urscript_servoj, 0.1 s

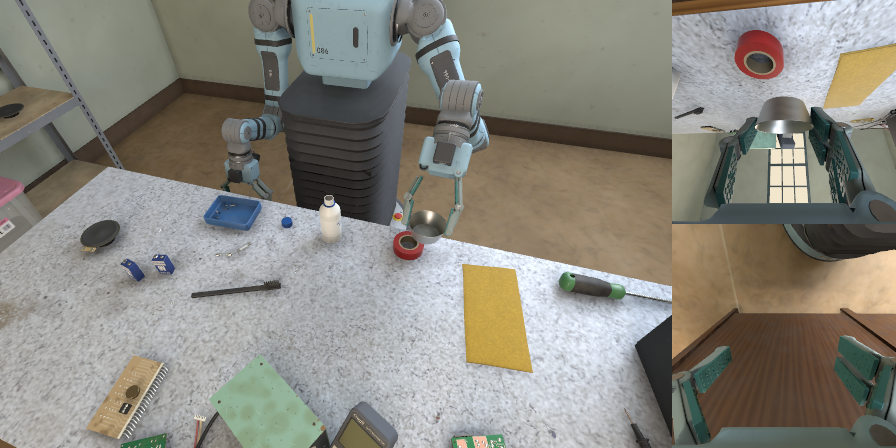R joints 5 0 113 0 -106 0, 362 -212 606, 20 0 -98, 0 100 0, 120. L joints 32 31 113 32 -93 9, 535 318 863, 75 -4 -65, 7 100 1, 65. Torso joints 169. Camera 1006 326 1334, -64 -25 -72, -33 94 -4
servoj([0.0811, 0.0049, 1.9641, 0.0081, -1.8455, 0.0044]) # right
rq_move(0) # right
servoj([0.5662, 0.5396, 1.9765, 0.5574, -1.6237, 0.1537]) # left
rq_move(117) # left
set_torso([0.169])

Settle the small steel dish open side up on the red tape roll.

servoj([0.0811, 0.0044, 1.9629, 0.0063, -1.8438, 0.0038]) # right
servoj([0.4750, 0.4990, 2.0362, 0.5353, -1.6059, 0.1479]) # left
rq_move(130) # left
